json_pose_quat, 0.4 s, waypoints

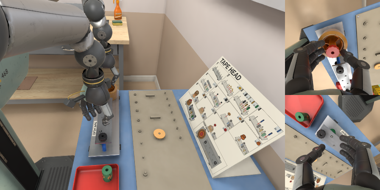R 407 -121 145, 1 0 -100, -70 71 -1, 39, tips 0 -29 145, 23 27 147, 0 28 147, -23 27 146. L 419 150 109, 1 0 -100, 93 -37 1, 42, tips 0 30 145, 23 -28 147, 0 -29 146, -23 -28 146. Base. Camera 476 -539 583, 14 77 -63, 99 -12 7
{"right": {"position": [0.407, -0.121, 0.145], "rotation": [0.003, -0.378, 0.926, -0.003], "gripper": 0.039, "thumb": [0.000, -0.029, 0.145], "index": [0.023, 0.027, 0.147], "middle": [0.000, 0.028, 0.147], "ring": [-0.023, 0.027, 0.146]}, "left": {"position": [0.419, 0.150, 0.109], "rotation": [0.003, 0.828, 0.561, 0.002], "gripper": 0.042, "thumb": [0.000, 0.030, 0.145], "index": [0.023, -0.028, 0.147], "middle": [0.000, -0.029, 0.146], "ring": [-0.023, -0.028, 0.146]}, "base": [0.000, 0.000, 0.000]}

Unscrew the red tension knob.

{"right": {"position": [0.407, -0.121, 0.146], "thumb": [0.000, -0.029, 0.144], "index": [0.023, 0.027, 0.146]}, "left": {"position": [0.418, 0.149, 0.109], "rotation": [0.003, 0.993, 0.115, 0.003], "middle": [0.000, -0.029, 0.147]}}
